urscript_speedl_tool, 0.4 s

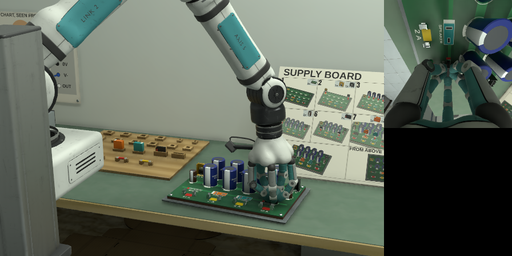R 183 574 1312, 9 100 0, 98 -9 20, 7, tips 0 -12 144, 12 -2 143, 5 6 145, -8 11 144, -6 -4 146. Base. Camera 607, 0 30 96, 100 1 0

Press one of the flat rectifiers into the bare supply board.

speedl(in_tool([0.000, 0.007, -0.027, 0.00, 0.00, 0.00]), a=5)
rq_move(245)
set_thumb([0.000, 0.000, 0.000])
set_index([0.000, 0.000, 0.000])
set_middle([0.000, 0.000, 0.000])
set_ring([0.000, 0.000, 0.000])
set_little([0.000, 0.000, 0.000])
set_base([0.000, 0.000, 0.000])
